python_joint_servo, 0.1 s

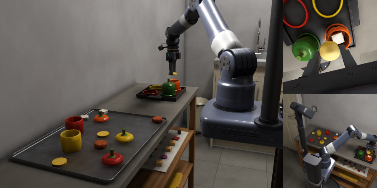R joints 48 53 59 0 68 -49, 443 -424 137, 0 1 -100, 1 -100 -1, 46. Torso joints 580. Base. Camera -5 1082 461, 38 -88 -28, -92 -39 -3
arm.servo_j([0.837, 0.930, 1.032, 0.003, 1.189, -0.847])
arm.gripper.move(0.046)
torso.move(0.580)
base.move(0.000, 0.000, 0.000)

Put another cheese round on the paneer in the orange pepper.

arm.servo_j([0.867, 1.006, 0.957, 0.000, 1.183, -0.875])
arm.gripper.move(0.044)
